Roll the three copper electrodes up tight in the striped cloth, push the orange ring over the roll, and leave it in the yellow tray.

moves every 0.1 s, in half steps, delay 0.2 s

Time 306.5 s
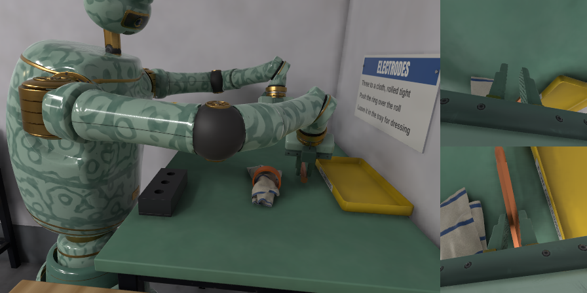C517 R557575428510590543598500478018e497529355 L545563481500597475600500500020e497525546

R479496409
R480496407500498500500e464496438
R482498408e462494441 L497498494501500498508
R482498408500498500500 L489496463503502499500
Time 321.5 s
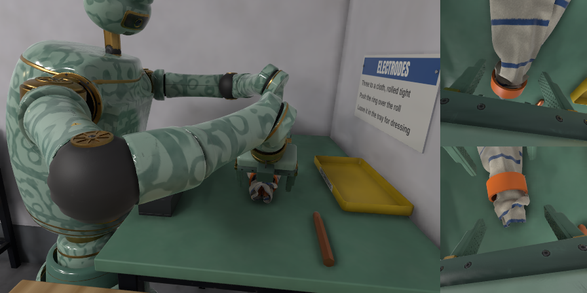C517 R526570399510582556598500482095e469531319 L529569423496597478598500482086e510525503

R500504523497498501497 L497518501498500499497
R503510546493498500495 L497534501497500501500
R505512551490498501500 L499538502
R503510546492498502500 L499532502
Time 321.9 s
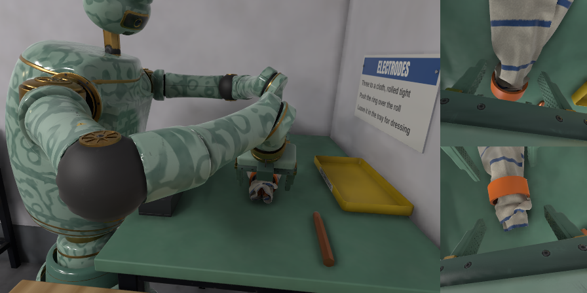C517 R527571404509584554599500483095e473531322 L529572422496597477598500482083e510527503

R502506532 L497522501498500499500
R502504517498500499494 L497514501
R499504509 L498512499
R500504507 L500510500
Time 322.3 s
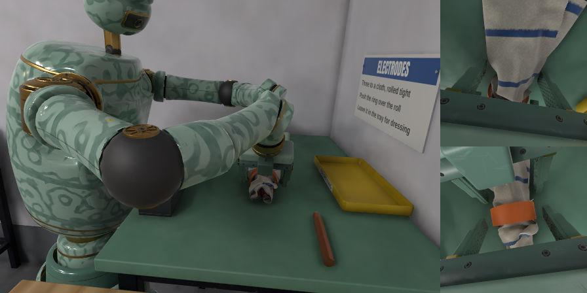C517 R528573412508586550599500484088e479531327 L529578423496597476598500482083e509531504

hold
R499500502500500500482 L499500502500500500480
hold
hold
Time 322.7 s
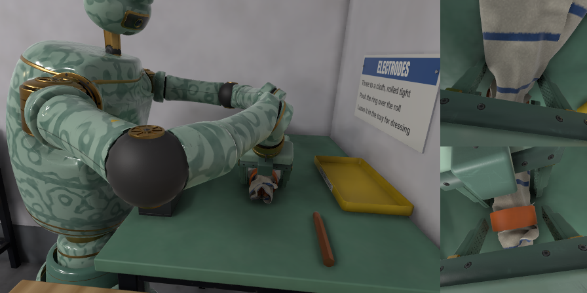C517 R528574413508586550599500484070e479531328 L529580423496597476598500482077e509532504

hold
hold
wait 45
R498500499500500500482 L498500499500500500490
L498500499500500500490
